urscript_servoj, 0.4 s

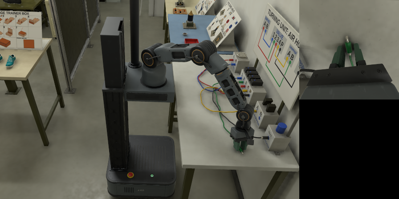R joints 40 59 75 -15 35 48, 493 -399 868, 5 -24 -97, -97 -23 0, 28. Torso joints 568. Base. Camera 38 -1249 1843, 0 77 -63, 100 2 3
servoj([0.6967, 1.0356, 1.3151, -0.2617, 0.6116, 0.8422])
rq_move(180)
set_torso([0.568])
set_base([0.000, 0.000, 0.0000])

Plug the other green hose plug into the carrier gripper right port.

rq_move(255)
set_base([0.000, 0.000, 0.0005])
